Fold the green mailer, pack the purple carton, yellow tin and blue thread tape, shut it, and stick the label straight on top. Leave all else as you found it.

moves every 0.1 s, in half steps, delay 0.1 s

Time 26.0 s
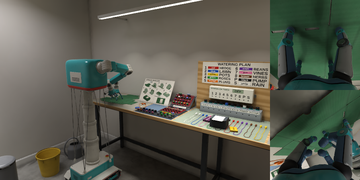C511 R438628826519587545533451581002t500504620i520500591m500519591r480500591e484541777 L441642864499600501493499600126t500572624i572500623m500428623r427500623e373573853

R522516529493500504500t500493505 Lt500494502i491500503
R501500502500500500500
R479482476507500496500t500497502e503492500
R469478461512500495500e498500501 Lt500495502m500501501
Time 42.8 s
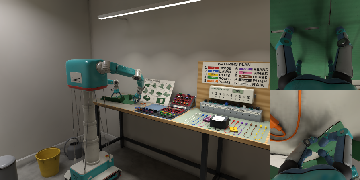C511 R503642809469593522424462553004t500502622i520500591m500519591r480500591e508550739 L442642864499600501493499600126t500573623i573500622m500427623r427500623e372575853

R477504517t500497502 Li487500505
Rt500497502
Li486500505
R482510513
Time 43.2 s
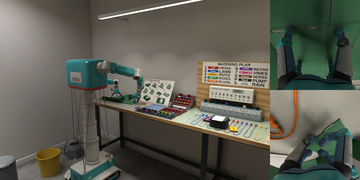C511 R502642810470593522424463554007t500499623i520500591m500519591r480500591e508549740 L441642864499600501493499600126t500573623i573500623m500427623r427500623e372574853

hold
R484506512505500509500
R486498512511498519500
R489492512515498524500t500502500 Lr502500502
R492484509519498526500t500504498
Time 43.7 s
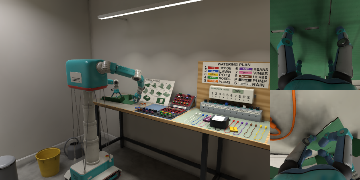C511 R501641810463589526427455551010t500495625i520500591m500519591r480500591e508551738 L441642864499600501493499600126t500573623i573500623m500427623r427500623e372574853

R491472511518500524500
R488460510513500518500t500509496 Lm500503501r503500501
R476452518509500511500e509480492
R465452527t500511495
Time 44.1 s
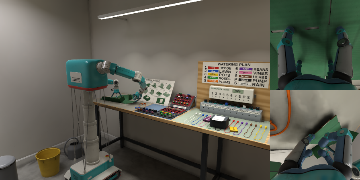C511 R501634811451580535435440546014t500492627i520500591m500519591r480500591e508555733 L442642864499600501493499600126t500573623i573500623m500427623r427500624e372575853

R477476520t500512494 Li486500505
R501516502t500513493
R522548486496498498500t500507495
R531560481492500491500 Lr503500501
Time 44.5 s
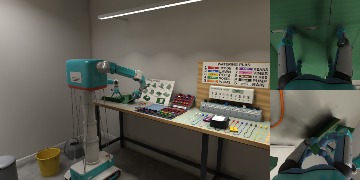C511 R500633811450579535435439546002t500504621i520500591m500519591r480500591e509552732 L442642864499600501493499600126t500573623i573500623m500427623r427500623e372574853

R518550490492500488500t500502499 Lt500496502
R504534499494500490500t500496502 Lr503500500
R486516512499500498500t500494504
R473502521504500507500t500496503 Lm500503501
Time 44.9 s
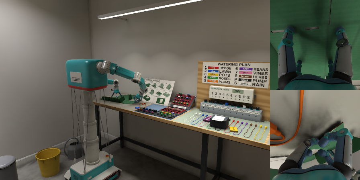C511 R503642809456584531431446548002t500504620i520500591m500519591r480500591e506557735 L442642864499600501493499600126t500573623i573500623m500427623r427500623e372574853

R467482526509500513500t500497502e498502504
R461464528513500518500 Lt500496501
R456446532512498516500t500504498
R454434532509498513500t500509496 Li486500504
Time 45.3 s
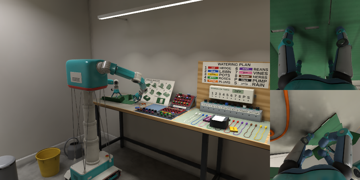C511 R500637812450579536436438546021t500485629i520500591m500519591r480500591e507557734 L441642864498600501493499600126t500573623i573500623m500427623r427500622e372574853

R446428539504498507500t500515494 Lr503500502
R436430545497498500500t500519493
R431442549495498494500t500517493e506448532
R447448540494500490500t500506497e504442539
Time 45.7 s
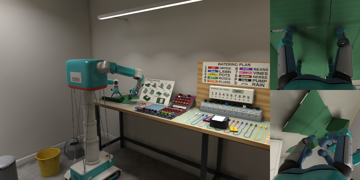C511 R489622819449579535436438545009t500497625i520500591m500519591r480500591e510549734 L441642864499600501493499600126t500573623i573500623m500428623r427500623e372574853

R446460539491500489500t500502499
R438472545491500489500
R435486548494500490500t500499500 Lt500495502
R438496545494500490500e472480569 Lm500502501
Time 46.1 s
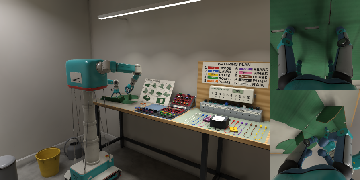C511 R476615828457585530431447549005t500501623i520500591m500519591r480500591e509538745 L441642864499600501493499600126t500573623i573500623m500428623r427500623e372575853

R441508545492500491500e465486573
R446518544492500491500
R461516531
R485504513
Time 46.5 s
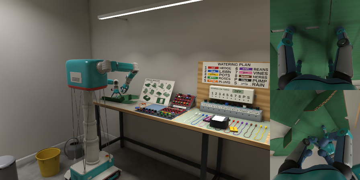C511 R463617837463589526427455551006t500500623i520500591m500519591r480500591e501535760 L441642864499600501493499600126t500573623i573500623m500428623r427500623e372574853

hold
R502500499500500500500
hold
hold
R524492488503500503500
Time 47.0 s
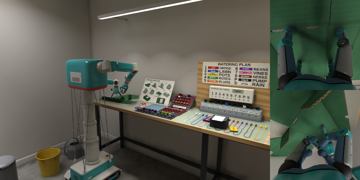C511 R462618838463589526427455551006t500500623i520500591m500519591r480500591e500536762 L441642864499600501493499600126t500573623i573500623m500427623r427500623e372574853

R552484466507500508500
R572486449508500512500
R578496446508500512500e536516422
R578508446508500512500e527522430
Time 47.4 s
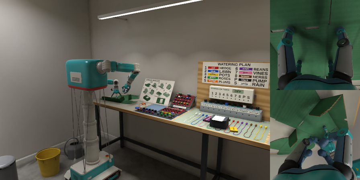C511 R472615831459586529429450550006t500500623i520500591m500519591r480500591e506537751 L441642864499600501493499600126t500573623i573500623m500427623r427500623e372574853

R579516448506500510500e519526436
R570524453
R555524463 Lt500494502
R546524471
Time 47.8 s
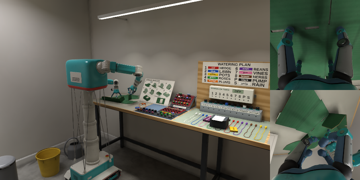C511 R488619820453582533433443547006t500500623i520500591m500519591r480500591e511542737 L441642864499600501493499600126t500573623i573500623m500427623r427500623e372574853

R545520472
R522490476489514494500
R491444484474534485500e516410500
R467428507465544480500e504376539 Lm500502501
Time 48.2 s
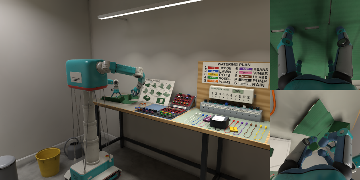C511 R496621813456584532434446552006t500500623i520500591m500519591r480500591e512542732 L441642864499600501493499600126t500573623i573500623m500427623r427500623e372574853

R452442530462548480500e481390582
R444468551463550479500
R439498561466548479500
R436524563472544479500
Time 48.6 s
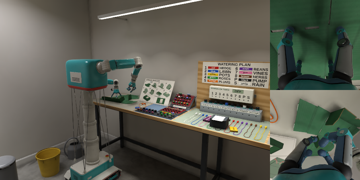C511 R487610818480596519451473583006t500500623i520500591m500519591r480500591e508519747 L441642864499600501493499600126t500573623i573500623m500427623r427500623e372574853

R433546560476540481500 Lt500493502m500501501
R441554548480532486500 Lt500493502i485500504
R451554535485526489500e435536572 Lt500493503
R470536518492516494500
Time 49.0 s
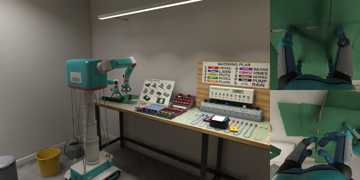C511 R472618830497600503476496597006t500500623i520500591m500519591r480500591e493522772 L441642864499600501493499600126t500573623i573500623m500427623r427500623e372574853

R488516508 Lt500492503r502500501
Li485500505
hold
hold
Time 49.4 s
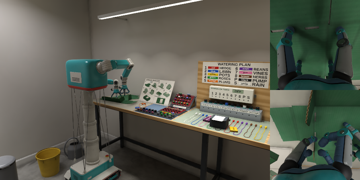C511 R468623832500600500483500598006t500500623i520500591m500519591r480500591e487525777 L441642864499600501493499600126t500573623i573500623m500427623r427500623e372575853

R525502489507490505500
R562508471515474511500 Lt500493503
R586514455520466514500
R589518447523464517500e574524405
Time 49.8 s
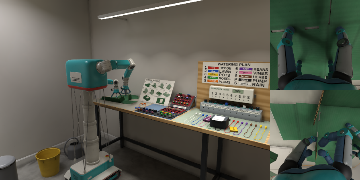C511 R474624830496600505474494596006t500500623i520500591m500519591r480500591e493526771 L441642864499600501492499600126t500573623i573500623m500427623r427500623e372574853

R584520444524462516500e564530397
R579524442524460516500e552544397 Lm500502500
R572532446524458516500
R566540448527456516500 Lt500494502
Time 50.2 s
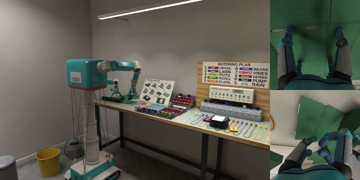C511 R493628818480596520450473582006t500500623i520500591m500519591r480500591e508533749 L441642864499600501493499600126t500573624i573500623m500427623r427500623e372574853

R553542460529456515500
R536544474526456512500
R519534489518468508500
R506514498508486503500 Lt500495502
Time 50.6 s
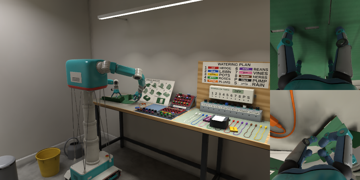C511 R504638809461588529432452556006t500500623i520500591m500519591r480500591e509550735 L441642864499600501493499600126t500573624i573500623m500427623r427500623e372574853

R501502502503496500500
R501500502 Lm500502502
Lt500495501
R495504504501500502500
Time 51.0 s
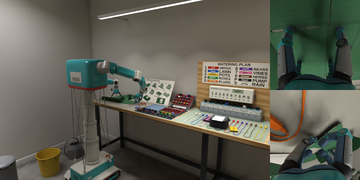C511 R504640808458586530430449549006t500500623i520500591m500519591r480500591e508553734 L441642864499600501493499600126t500573624i573500623m500427623r427500623e372574853

R490514506504500505500 Lm500503501
R485516510504500507500 Lt500495502
R483506514505500509500
R485494513507500508500
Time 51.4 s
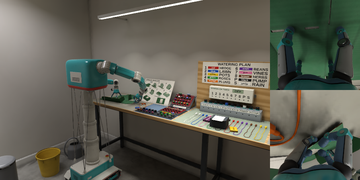C511 R502642809455584531432445548006t500500623i520500591m500519591r480500591e507556735 L441642864499600501493499600126t500573623i573500623m500427623r427500623e372574853

R489482509507500508500
R494474508505500509500e506488495
R489470509506500510500 Lm500503501
R479460518506500510500t500501500
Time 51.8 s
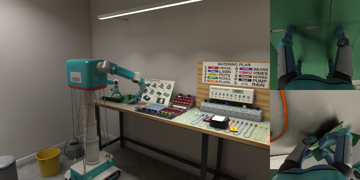C511 R499639811450579535435439546007t500499623i520500591m500519591r480500591e507556734 L441642864499600501493499600126t500573623i573500623m500427623r427500623e372574853

R466448524505500509500
R460436530501500502500
R456434532495500494500t500503499
R451440535491500489500e509438526
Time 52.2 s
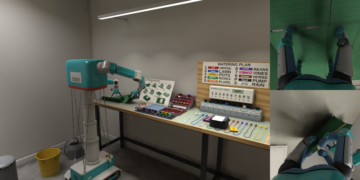C511 R493628816447576538438435544008t500498624i520500590m500519591r480500590e509551733 L441642864499600501493499600126t500573623i573500623m500427623r427500623e372575853

R445446540491500489500e502438543
R440458544491500489500
R438474545491500489500
R438486548494500490500
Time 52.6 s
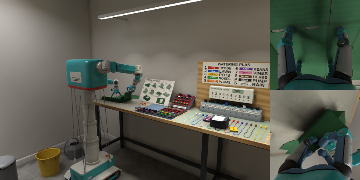C511 R481616824454582533433443548005t500501623i520500590m500519591r480500590e510539741 L441642864499600501493499600126t500573623i573500623m500427623r427500623e372574853

R438498548494500490500
R440508547492500491500e465486573
R443518544492500491500
R477512520t500499500 Li485500505
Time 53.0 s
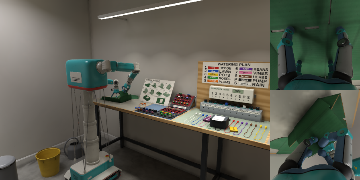C511 R467615834460587528429451550004t500502623i520500590m500519591r480500590e504534756 L441642864499600501493499600126t500573623i573500623m500427623r427500623e372574853

R530494480504500505500
R566488454508500512500t500498501
R578496446509500513500e539518419
R578506446508500512500t500498501e530520424
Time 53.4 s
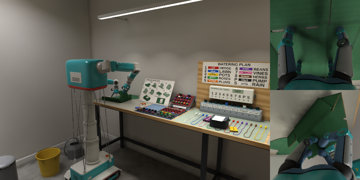C511 R470615832459586529429450550005t500501623i520500590m500519591r480500590e506535753 L441642864499600501493499600126t500573623i573500623m500427623r427500623e372574853

R581516446507500508500t500499500
R572522451504500505500
R555524463t500501500
R548524470
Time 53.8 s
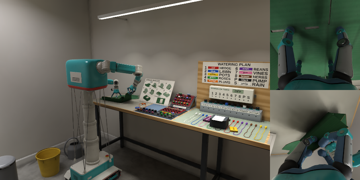C511 R487618820454582533433443547007t500499623i520500590m500519591r480500590e511540737 L441642864499600501493499600126t500573623i573500623m500427623r427500623e372574853

R546522471
R524492476490512495500e508476485
R493448485477532488500e514412501
R468428509469546482500e505382533
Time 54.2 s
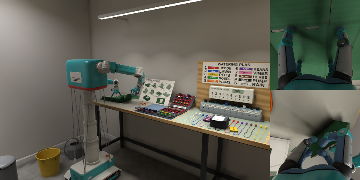C511 R495621813456584532434445551006t500500623i520500590m500519591r480500590e512541732 L441642864499600501493499600126t500573623i573500623m500427623r427500623e372574853

R454440532465550480500e483400572 Lt500496502m500504502
R448464553465550480500e464424602
R441496564466548479500e444456625
R436520566470544481500e429486629
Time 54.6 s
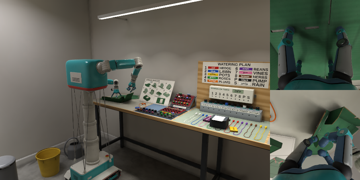C511 R486609819479595522451471582006t500500623i520500590m500519591r480500590e509519746 L441642864499600501493499600126t500573623i573500623m500427623r427500623e372575853

R432544559473540484500e420514619 Lt500496501
R438554545477534486500 Li485500504r502500500
R450554530482526489500
R466540516489516494500
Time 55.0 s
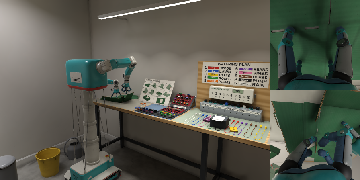C511 R472617831496600505476494597006t500500623i520500590m500519591r480500590e493521772 L441642864499600501493499600126t500573623i573500623m500427623r427500623e372574853

R487518506495506497500 Lm500504501
hold
Lr502500501
R500498500
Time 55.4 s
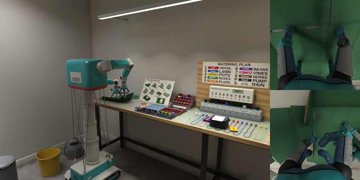C511 R467623833500600500483500599006t500500623i520500590m500519591r480500590e487525777 L441642864499600501493499600126t500573623i573500623m500427623r427500622e372574853

Rt500496501i500500504m500501504r500500504 Lt500495502
Rt500479506i508500518m500508518r492500518 Lr502500502
Rt500456507i528500531m500528531r472500531 Li485500505
Rt500443501i542500528m500542528r458500528
